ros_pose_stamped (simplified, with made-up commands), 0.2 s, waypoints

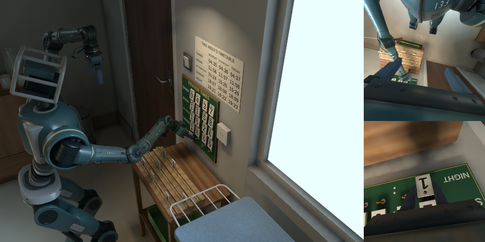R 729 -62 823, 71 -2 -70, 4 100 0, 39. L 285 47 1265, 0 0 -100, 0 100 0, 110. Camera -59 -1370 1930, 41 73 -55, 86 -50 -2
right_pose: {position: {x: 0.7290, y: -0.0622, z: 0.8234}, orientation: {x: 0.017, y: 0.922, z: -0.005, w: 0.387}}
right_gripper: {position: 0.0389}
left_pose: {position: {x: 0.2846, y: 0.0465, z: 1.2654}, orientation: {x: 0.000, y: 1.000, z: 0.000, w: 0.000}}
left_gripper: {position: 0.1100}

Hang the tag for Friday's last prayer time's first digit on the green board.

right_pose: {position: {x: 0.7404, y: -0.0624, z: 0.8224}, orientation: {x: 0.017, y: 0.922, z: -0.005, w: 0.386}}
right_gripper: {position: 0.0299}
